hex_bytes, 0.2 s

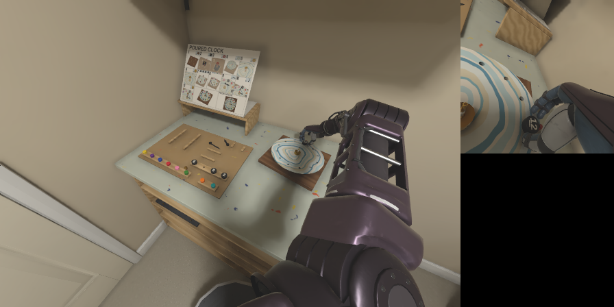R 364 473 579, -3 100 7, -33 -8 94, 30, tips 12 18 104, 20 61 105, 5 61 106, -9 36 49, -18 35 45. Base. Head -34 44. Camera 531, 0 69 72, 100 0 0

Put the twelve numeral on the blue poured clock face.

8057FE7F28008008008B28017F080A80080080080D7EF8008017F98198007FA815800800800800800
